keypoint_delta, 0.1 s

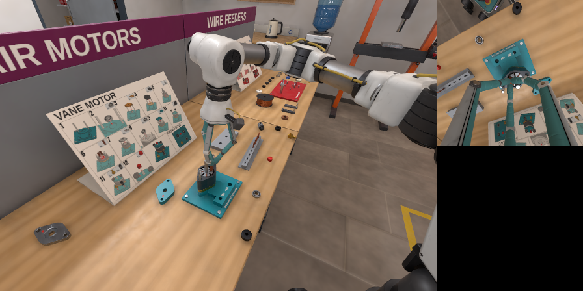R -1 403 452, -4 100 0, -99 -4 -11, 0, tips 0 -5 199, 6 4 199, -6 3 200. Base. Camera 1377, 2 61 79, 100 -4 0

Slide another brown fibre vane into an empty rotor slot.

R501503501498501499498501499t500504498i492497497m509497497 B500500500
